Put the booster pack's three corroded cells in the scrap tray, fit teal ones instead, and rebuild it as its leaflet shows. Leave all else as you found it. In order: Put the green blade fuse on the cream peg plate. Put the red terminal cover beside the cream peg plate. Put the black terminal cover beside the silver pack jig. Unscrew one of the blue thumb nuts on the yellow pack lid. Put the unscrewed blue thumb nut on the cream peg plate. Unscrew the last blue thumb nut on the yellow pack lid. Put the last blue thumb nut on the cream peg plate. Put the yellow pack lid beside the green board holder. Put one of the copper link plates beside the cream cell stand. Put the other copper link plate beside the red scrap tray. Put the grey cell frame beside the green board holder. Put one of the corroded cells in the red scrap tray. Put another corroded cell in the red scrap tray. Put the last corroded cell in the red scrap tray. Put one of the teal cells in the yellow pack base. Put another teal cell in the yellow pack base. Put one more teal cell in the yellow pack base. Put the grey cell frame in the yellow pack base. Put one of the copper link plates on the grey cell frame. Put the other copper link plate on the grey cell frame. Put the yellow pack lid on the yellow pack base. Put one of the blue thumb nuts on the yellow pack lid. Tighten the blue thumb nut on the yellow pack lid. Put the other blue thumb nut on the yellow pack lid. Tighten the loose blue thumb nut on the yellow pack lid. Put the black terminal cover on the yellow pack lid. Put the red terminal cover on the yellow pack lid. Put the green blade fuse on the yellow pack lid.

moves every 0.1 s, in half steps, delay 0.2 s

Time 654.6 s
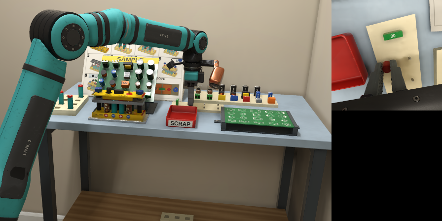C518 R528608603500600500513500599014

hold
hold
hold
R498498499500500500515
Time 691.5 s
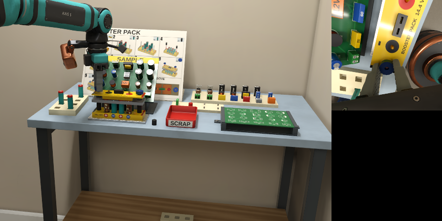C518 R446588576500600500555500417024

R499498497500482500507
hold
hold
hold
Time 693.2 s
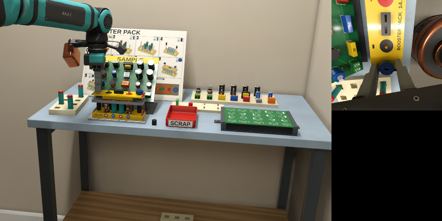C518 R446588576500600500488500401031

R499498497500638500500
R499498497500638500500
R499498497500640500500
R499498497502640501500
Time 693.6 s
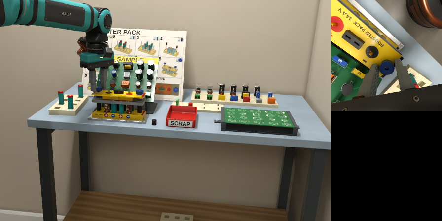C518 R446589576500600499419500442031

R499496497503640499500
R499496497503638499500
R498498499501640498500
R498498499500640500500
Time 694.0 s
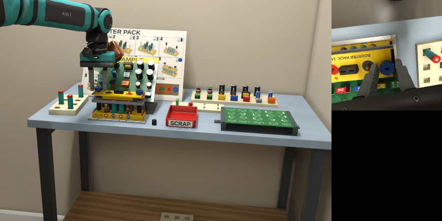C518 R446588576500600500405500531031

R498498499500640500500
R499498497500638500500
R499498497500638500500
R499498497500638500500
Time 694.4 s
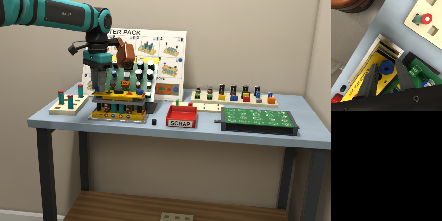C518 R446588576500600500450500587031

R500498500500640500500
R501498498500640500500
R501498498500640500500
R499498497500640500500
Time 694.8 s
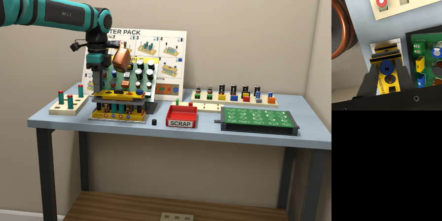C518 R446589576500600500530500595031

R498496499500640500500
R498498499500640500500
R499498497500638500500
R499498497500630500500
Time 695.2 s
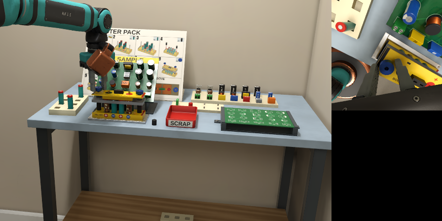C518 R446588576500600500591500542031

R499498497502594501500
R498498499502552501468
hold
R499496497500504500500
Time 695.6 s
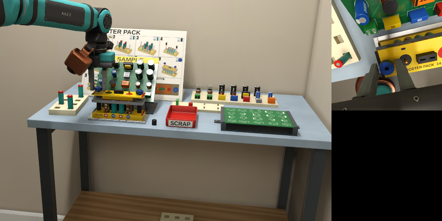C518 R446589576500600500598500481027

hold
hold
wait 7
R499496497500458500500
R499496497500414500500
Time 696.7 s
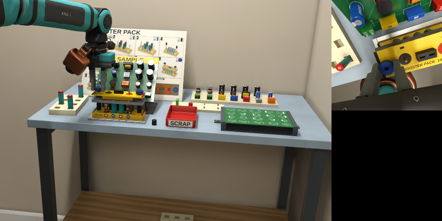C518 R446589576500600500598500480024

R499496497498378499500
R499496497498370499500
R499496497498370499500
R499496497498370499500
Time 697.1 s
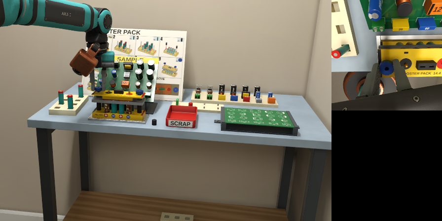C518 R446589576500600500593500537024

R499496497498370499500
R499496497498368499500
R499496497500368500500
R499496497501370498500
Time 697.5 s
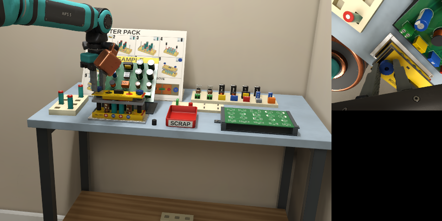C518 R446588576500600500549500587024

R499496497501370498500
R499496497499370497500
R499496497499368497500
R499496497501368498500
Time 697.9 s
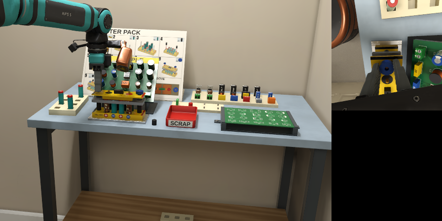C518 R446588576500600500474500596024

R499496497500368500500
R498496499500370500500
R498496499501370498500
R498496499501370498500
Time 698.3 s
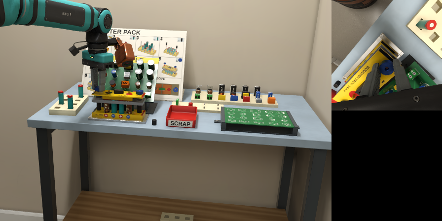C518 R446588576500600500413500549024

R499496497501370498500
R499496497501376498500
R499496497500410500500
hold
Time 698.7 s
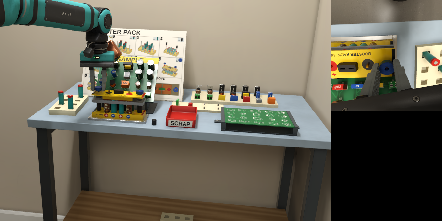C518 R446588576501600500403501475024

R498490499499484502500
R499486497500496500500
R499486497
hold
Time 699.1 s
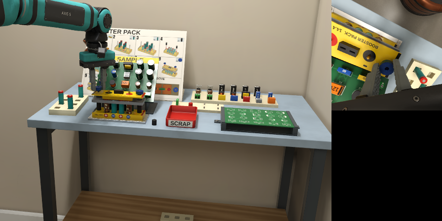C518 R446588576500600500415500447024

hold
hold
hold
hold
hold
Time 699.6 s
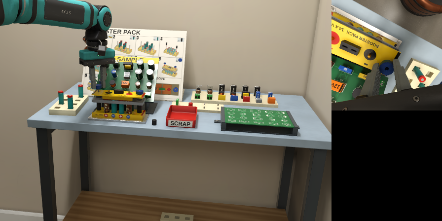C518 R446586576500600500416500446024

R500498500
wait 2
R499482497
R503464497
R523444495500502500500
R550440493500506500500
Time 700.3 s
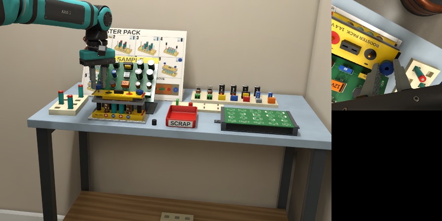C518 R446584576500600500416500446024

R588462492500510500500
R616492490500514500500
R631516489498516499500
R638524489498516499500
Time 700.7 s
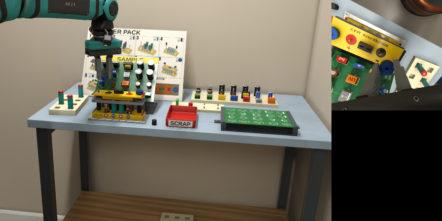C518 R456577576500600500414500449024

R636526486499516497500
R638526487501516498500
R636526486501516498500
R636524486501516498500
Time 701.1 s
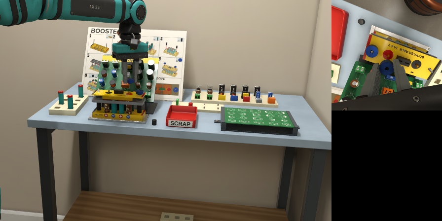C518 R480581574499600500409499458024

R636524488501516498500
R636524495501516498500
R634526509501518498500
R630528528499518497500
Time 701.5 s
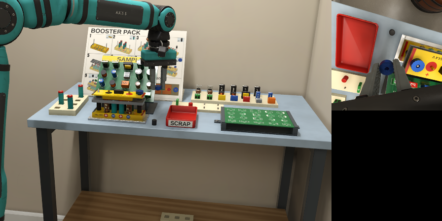C518 R503586572499600500406500467024

R617530554499518497500
R606528577499518497500
R588526599501518498500
R575528608501516498500
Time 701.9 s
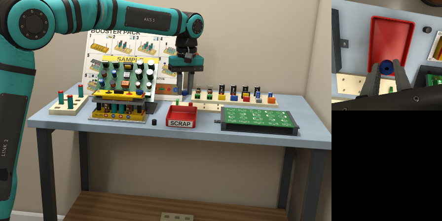C518 R525591578500600500403500477024

R560538603502514501500
R547550584500512500500
R529554553
R513548525501504498500
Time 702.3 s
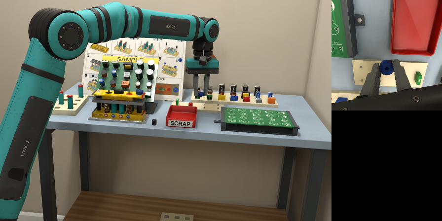C518 R538597596500600500401500487024

R502530507
hold
hold
hold
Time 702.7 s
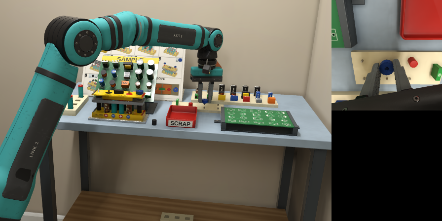C518 R541605601500600500401500490024

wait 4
R497494497
hold
hold
hold
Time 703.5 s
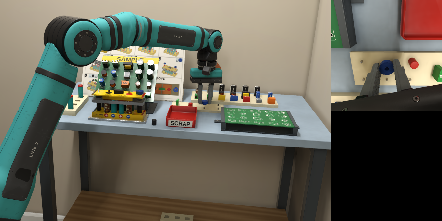C518 R541605601500600500401500489024

R498498499
hold
R498506499
R498514499
R499520497
R498518499
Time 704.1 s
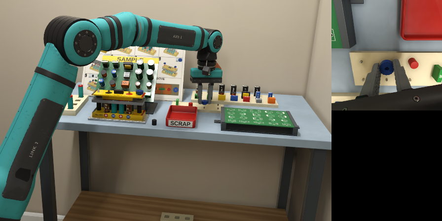C518 R541607601500600500401500489024

R499510497
hold
hold
hold
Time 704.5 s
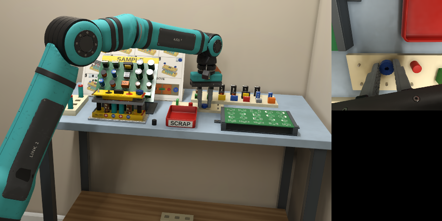C518 R541609601500600500401500489024

hold
R498498499502500501511
hold
hold
hold
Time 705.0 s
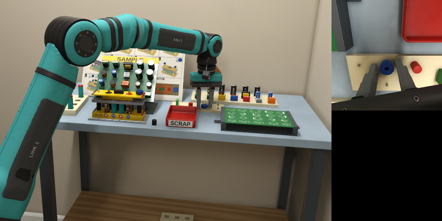C518 R541610601500600500401500489035

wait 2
R497486497
R497472497
R484450491500504500500
R460432481500510500500
R429426465500520500500
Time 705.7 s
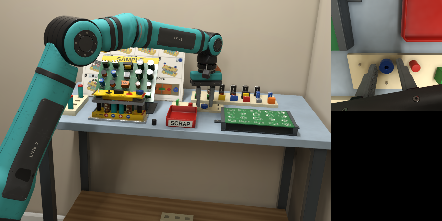C518 R541606601500600500401500490035

R400434452500526500500
R384446442500532500500
R378454441500534500500
R378456441500534500500
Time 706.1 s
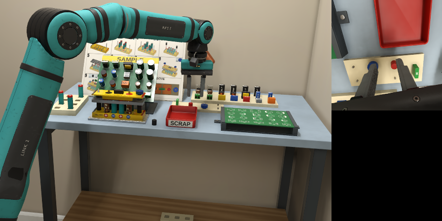C518 R527595594500600500400500503035

R376456440500534500500
R376456440500534500500
R377456438500534500500
R378456441499534502500
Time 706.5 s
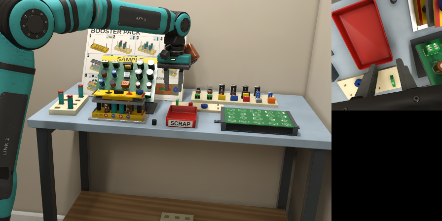C518 R506588584501600500403500524035

R381458439499532502500
R400476450499528502500
R433508466500518500500
R467536483
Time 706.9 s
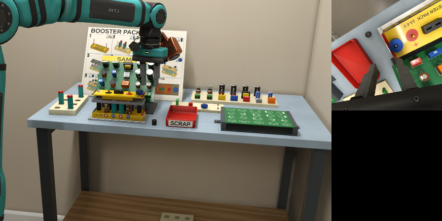C518 R486582574500600500409500542035

R489548496
R496536499
hold
hold
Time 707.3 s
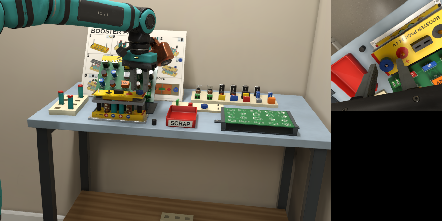C518 R482589572500600500411500546035

hold
R499496497500500500465
hold
hold
hold
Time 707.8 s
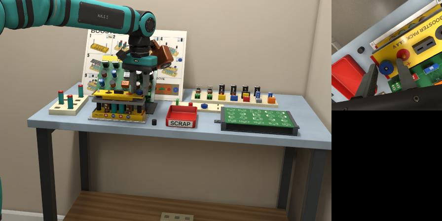C518 R482589572500600500411500546026

hold
hold
R498498499500458500500
R498498499500414500500
R498498499500378500500
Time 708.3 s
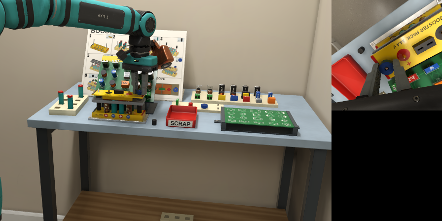C518 R482589572500600500409500542024

R499498497500370500500
R499498497500370500500
R499498497500370500500
R499498497500370500500
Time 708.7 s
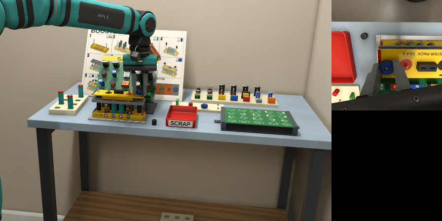C518 R482589572500600500405500470024

R499498497500370500500
R499498497500370500500
R499498497501370498500
R499498497501370498500
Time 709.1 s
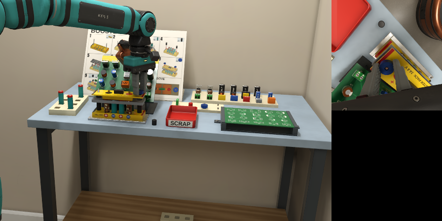C518 R482589572500600500453500412024

R498498499501370498500
R498498499501372498500
R498498499501378498500
R498498499500412500500
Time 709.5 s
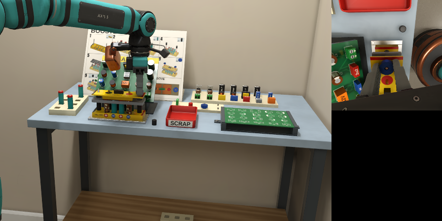C518 R482589572500600500528500404024

R498498499500452500510
R498498499500484500508
R499498497501496498500
R499496497
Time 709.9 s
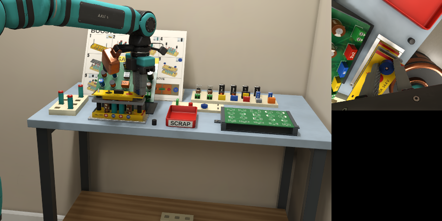C518 R482589572500600500563500422032

hold
R498496499500500500500
hold
hold
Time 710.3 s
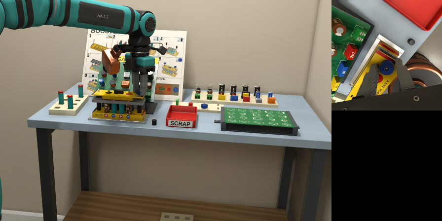C518 R482589572500600500563500422032

hold
hold
R497498497500546500500
R497498497500592500500
R497498497500630500500
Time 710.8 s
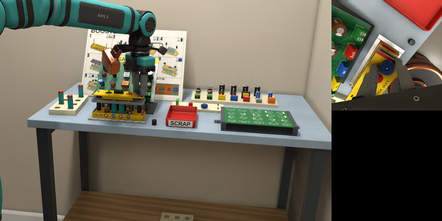C518 R482589572500600500560500420032

R498496499502638501500
R498496499502640501500
R499496497502640501500
R499498497500640500500
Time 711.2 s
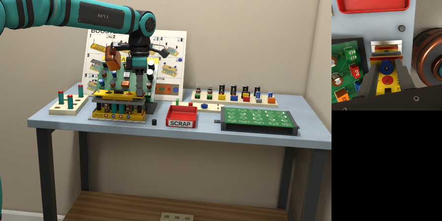C518 R482589572500600500475500403032

R499498497500638500500
R498498499500638500500
R498496499501638498500
R496496499501640498500
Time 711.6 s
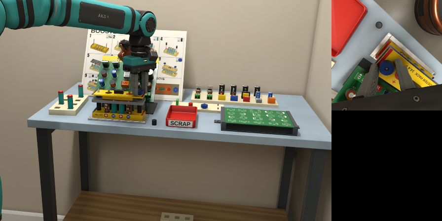C518 R482589572500600500417500444032

R496498499501640498500
R497498497502640501500
R499498497502640501500
R499496497500640500500
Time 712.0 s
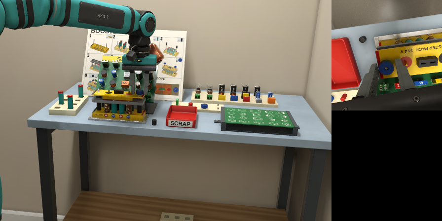C518 R482589572500600500403500524032

R498496499500638500500
R498498499500638500500
R498498499500638500500
R499498497500640500500
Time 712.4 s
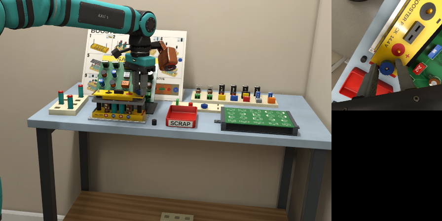C518 R482589572500600501452499588032

R499496497500640500500
R499496497500640500500
R496496499500640500500
R496498499500638500500
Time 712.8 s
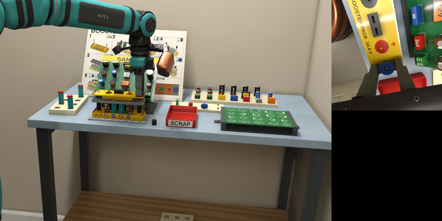C518 R482589572500600501533499595032

R496498499500638500500
R499498497499638502500
R499498497499640502500
R499498497499640502500
